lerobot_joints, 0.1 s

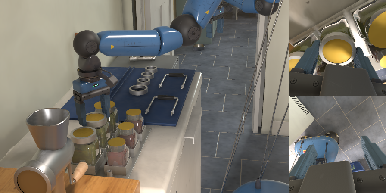R joints 18 15 88 0 -103 -18, 506 -351 86, 0 0 -100, 0 -100 0, 94. L joints 66 31 68 0 -99 -78, 303 708 113, 0 0 -100, -22 -98 0, 71. Torso joints 799. Base. Camera -558 1522 677, 58 -71 -40, -79 -62 -5
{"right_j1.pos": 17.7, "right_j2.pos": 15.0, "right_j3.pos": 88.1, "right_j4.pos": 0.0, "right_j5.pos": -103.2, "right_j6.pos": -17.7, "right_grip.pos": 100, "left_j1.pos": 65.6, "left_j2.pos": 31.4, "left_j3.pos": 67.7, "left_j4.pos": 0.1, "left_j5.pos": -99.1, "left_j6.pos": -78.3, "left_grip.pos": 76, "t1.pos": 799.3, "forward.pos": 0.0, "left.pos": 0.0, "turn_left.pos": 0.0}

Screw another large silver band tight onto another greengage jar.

{"right_j1.pos": 17.7, "right_j2.pos": 15.1, "right_j3.pos": 88.1, "right_j4.pos": 0.0, "right_j5.pos": -103.1, "right_j6.pos": -17.7, "right_grip.pos": 100, "left_j1.pos": 65.5, "left_j2.pos": 31.2, "left_j3.pos": 68.1, "left_j4.pos": 0.1, "left_j5.pos": -99.3, "left_j6.pos": -93.7, "left_grip.pos": 63, "t1.pos": 799.3, "forward.pos": -0.1, "left.pos": 0.1, "turn_left.pos": 0.0}
